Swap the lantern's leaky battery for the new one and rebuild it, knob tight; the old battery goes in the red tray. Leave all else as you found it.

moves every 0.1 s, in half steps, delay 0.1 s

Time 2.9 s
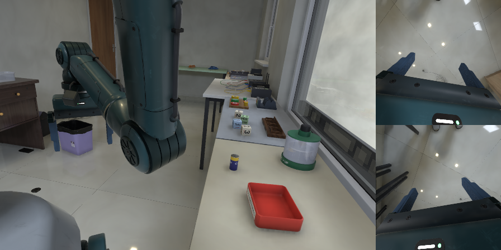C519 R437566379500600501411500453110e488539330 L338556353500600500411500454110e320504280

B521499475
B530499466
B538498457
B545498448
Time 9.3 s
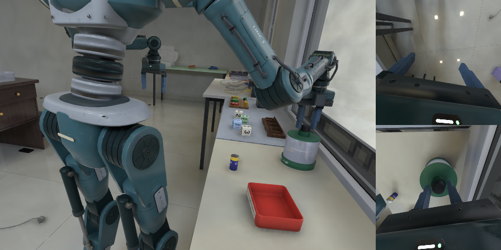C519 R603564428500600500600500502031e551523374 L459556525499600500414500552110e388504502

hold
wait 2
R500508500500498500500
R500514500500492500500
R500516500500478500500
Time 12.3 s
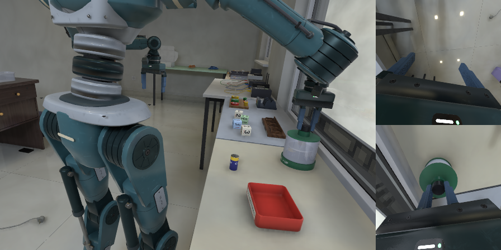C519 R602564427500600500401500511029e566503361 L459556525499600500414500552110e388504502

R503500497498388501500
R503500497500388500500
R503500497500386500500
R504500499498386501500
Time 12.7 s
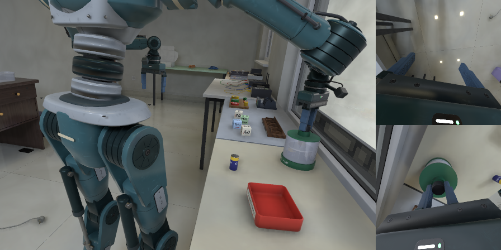C519 R603564427500600500425500434029e568500361 L459556525499600500414500552110e388504502

R504500499500386500500
R504500499500386500500
R502500501500386500500
R502500501500394500500
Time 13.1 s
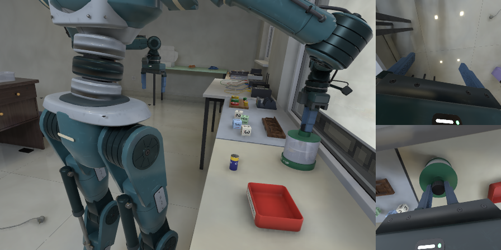C519 R603564427500600500510500401029e569496361 L459556525500600500414500552110e388504502

R502500501500434500500
R502500499500476500500
R502500499500496500500
hold
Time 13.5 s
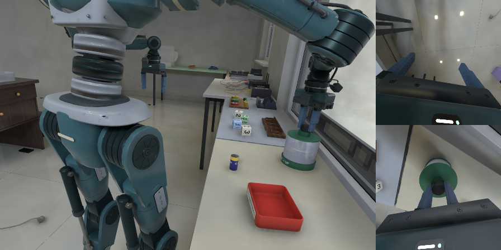C519 R603564427500600500548500412029e570495361 L459556525500600500414500552110e388504502

R502500501500500500510
R502500501500500500509
hold
hold
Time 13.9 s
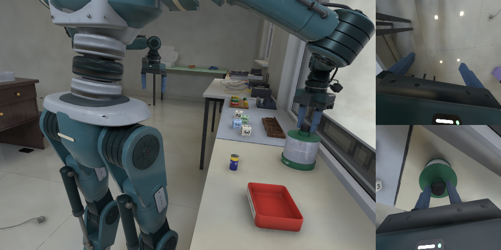C519 R603564427500600500549500413038e570495361 L459556525499600500414500552110e388504502

R500498500502508499500
R500500500500546500500
R500500500500588500500
R498500501500610500500
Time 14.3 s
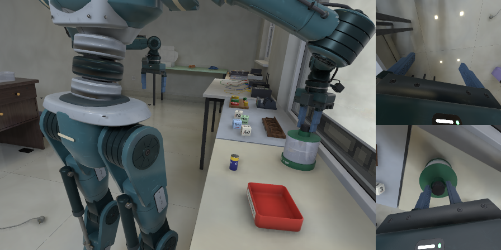C519 R603563427500600500528500404038e569496361 L459556525499600500414500552110e388504502

R500500500500612500500
R500500500500612500500
R498500501500612500500
R498500501498612501500
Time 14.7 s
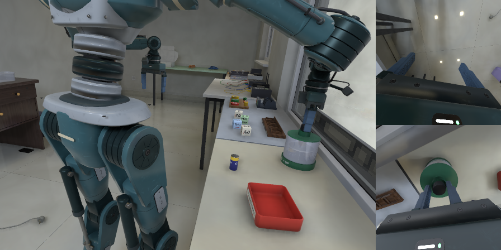C519 R603563427500600500448500415038e568499361 L459556525499600500414500552110e388504502

R500500500498612501500
R500502500500612500500
R499502498499612498500
R500500500500612500500
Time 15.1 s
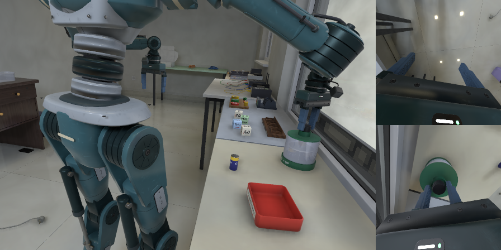C519 R603563427500600500404500471038e567501362 L459556525499600500414500552110e388504502

R500500500500612500500
R500500500500612500500
R498500501500612500500
R500500500498612501500
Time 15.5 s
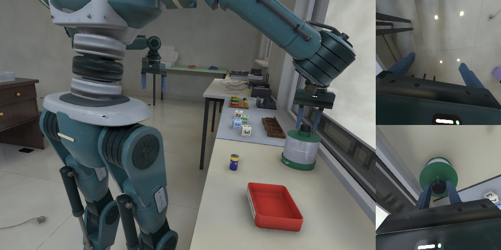C519 R603563427500600500414500550038e565505362 L459556525499600500414500552110e388504502

R501500502500614500500
R500500500500612500500
R498500499500612500500
R498500501500612500500
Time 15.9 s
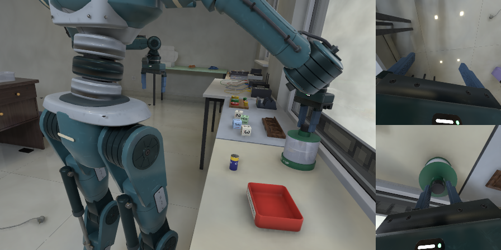C519 R603563427500600500479500598038e562510364 L459556525499600500414500552110e388504502

R500500500500612500500
R500502500498612501500
R500502500498612501500e482522517
R500500500499612498500
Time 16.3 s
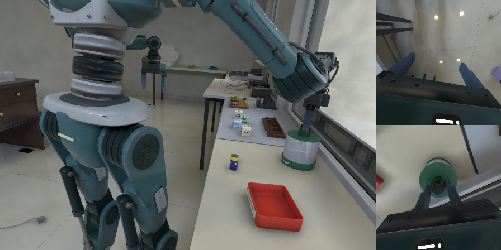C519 R603563427500600500558500581038e557516368 L459556525499600500414500552110e388504502

R500500500499604498500
R498500501500566500500
hold
hold
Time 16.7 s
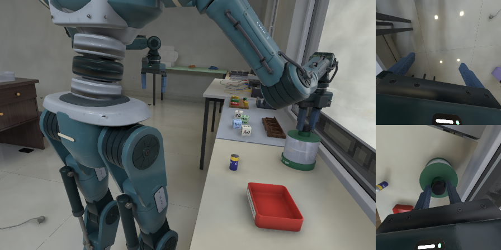C519 R602563427500600500597500524038e553520371 L459556525499600500414500552110e388504502

R500500500500500500462
hold
hold
hold
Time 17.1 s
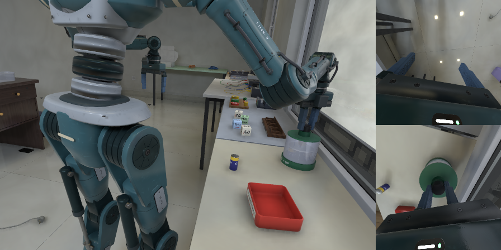C519 R603563427500600500597500524029e553520371 L459556525499600500414500552110e388504502

R500500500500492500500
R500500500500452500500
R500500500500410500500
R500500500500392500500
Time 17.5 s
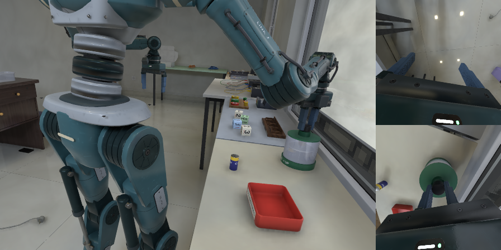C519 R603563427500600500593500537028e554520371 L459556525499600500414500552110e388504502

R500500500500388500500
R500500500500386500500
R500500500500386500500
R501500502500386500500
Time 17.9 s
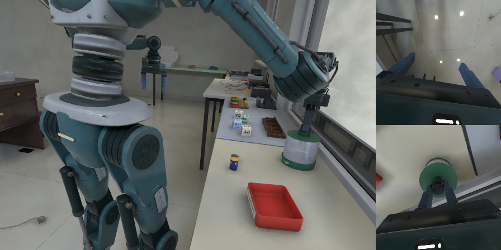C519 R602563427500600500536500593028e559514366 L459556525499600500414500552110e388504502

R501500502500386500500
R501500502500388500500
R501500502500388500500
R501500502500386500500
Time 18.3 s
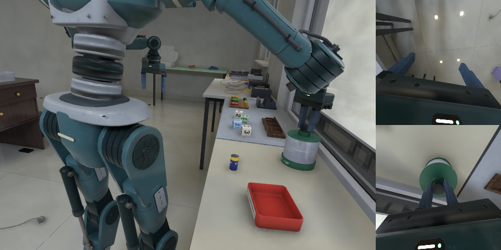C519 R602563427500600500455500589028e563509363 L459556525499600500414500552110e388504502

R501500502500386500500
R501500502500386500500
R501500502500386500500
R501500502500386500500
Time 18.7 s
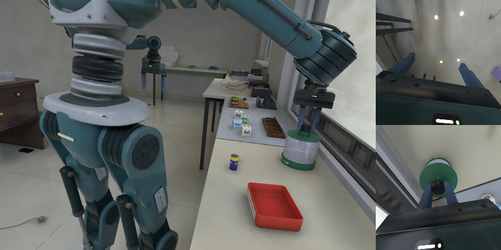C519 R603563427500600500404500526028e565504362 L459556525499600500414500552110e388504502

R501500502500388500500
R499500502500386500500
R499500502500386500500
R499500502501386502500
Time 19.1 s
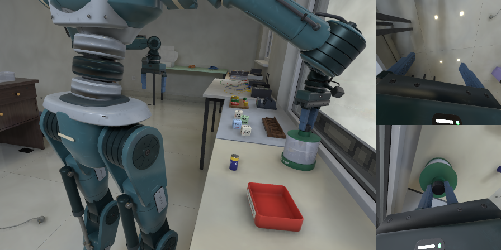C519 R603563427500600500416500446028e568500361 L459556525499600500414500552110e388504502

R499500502500386500500
R499500502500386500500
R499500502500386500500
R499500502500388500500
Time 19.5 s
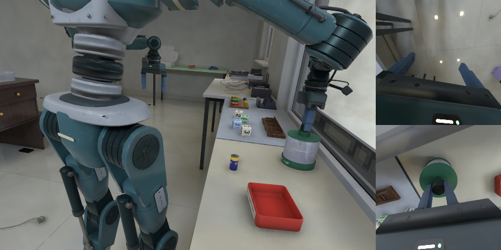C519 R603563427500600500494500400028e569496361 L459556525499600500414499552110e388504502

R498502501500394500500
R498502501500432500500
R498502501498474501500
hold
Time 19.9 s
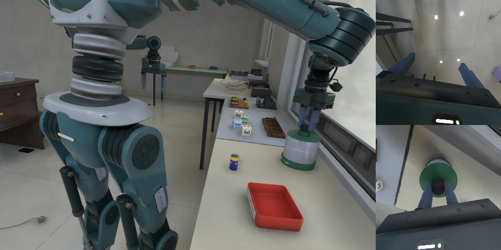C519 R603563427500600500552500415028e570495361 L459556525499600500414500552110e388504502

hold
R498502501500500500510
hold
hold
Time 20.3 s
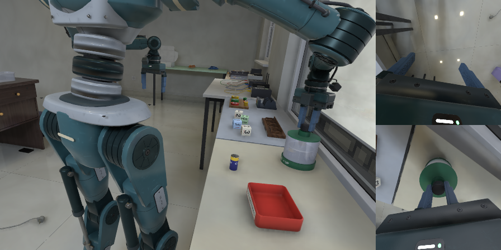C519 R602564427500600501553500415037e570495360 L459556525499600500414500552110e388504502

hold
R502498499498510501500
R502498499500548500500
R501500502500588500500
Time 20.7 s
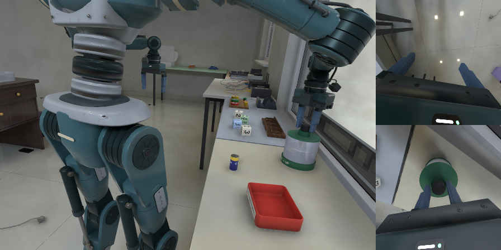C519 R602563427500600500551500414038e570495361 L459556525499600500414500552110e388504502

R500502500500608500500
R499500498500612500500
R499500498500614500500
R500500500500614500500
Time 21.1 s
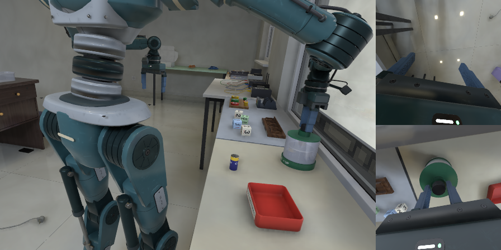C519 R603563427500600500471500404038e569498361 L459556525499600500414500552110e388504502

R500500500498614501500
R500500500498614501500
R500500500500614500500
R500500500500612500500
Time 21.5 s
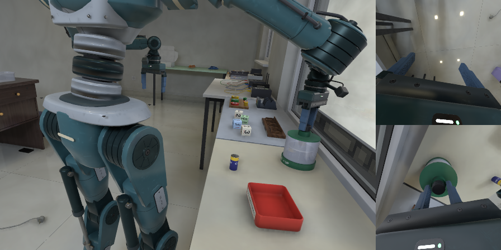C519 R603563427500600500409500458038e567501361 L459556525499600500414500552110e388504502

R500500500500612500500
R500502500500614500500
R500500500498614501500
R500500500498614501500
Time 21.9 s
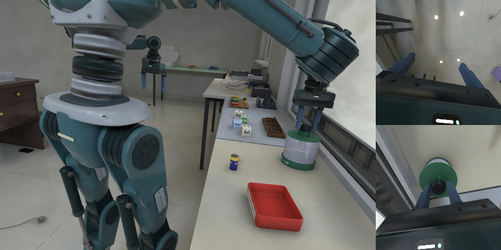C519 R603563427500600500404500529038e565504362 L459556525499600500414500552110e388504502

R498500501500614500500
R498500501499612498500
R500500500499612498500
R500500500500614500500
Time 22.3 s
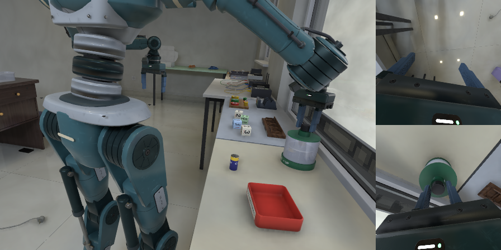C519 R602563427500600500458500591038e563508363 L459556525499600500414500552110e388504502

R500500500500614500500
R500500500500612500500e485522514
R500500500500612500500
R500500500500614500500
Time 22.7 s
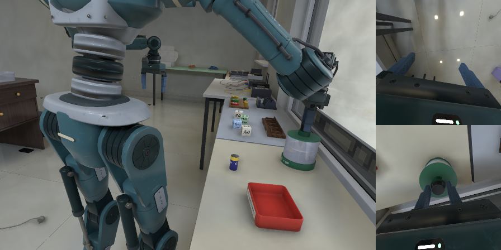C519 R602563427500600500539500592038e559514366 L459556525499600500414500552110e388504502

R500502500500614500500
R500500500498606501500
R500500500498566501500
R501500502499524498500
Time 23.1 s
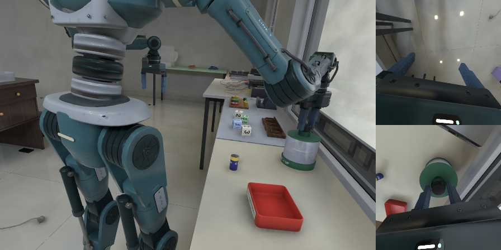C519 R602563427500600500594500534038e554519371 L459556525499600500414500552110e388504502

hold
R500500500500500500462
hold
hold
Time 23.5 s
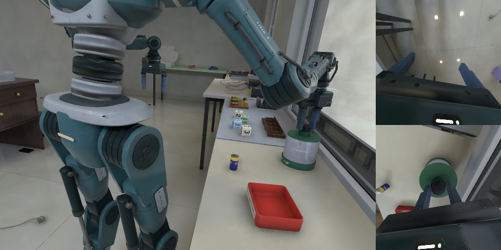C519 R603563427500600500597500524031e554520371 L459556525499600500414500552110e388504502

R500500500
R500500500500492500500
R500500500500452500500
R500500500500410500500
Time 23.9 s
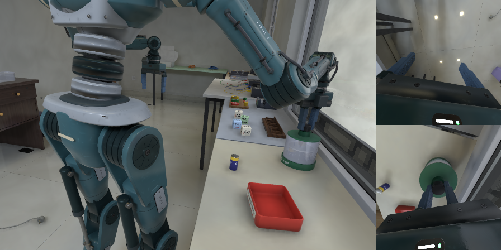C519 R603563427500600500595500530029e554519370 L459556525499600500414500552110e388504502

R500500500500392500500e526470474
R500500500500388500500
R500500500500386500500
R500500500501386502500
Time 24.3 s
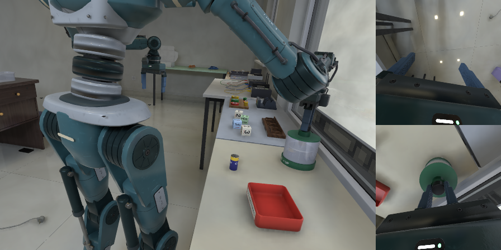C519 R602563427500600500555500584029e558514367 L459556525499600500414500552110e388504502

R501500502501388502500
R501500502500388500500
R501500502500386500500
R501500502501386502500
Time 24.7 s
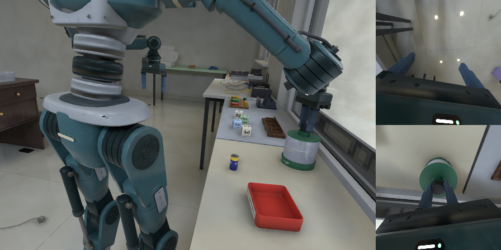C519 R602563427500600500475500597029e562509364 L459556525500600500414500552110e388504502

R501500502501386502500
R501500502500386500500
R501500502500386500500
R501500502501388502500
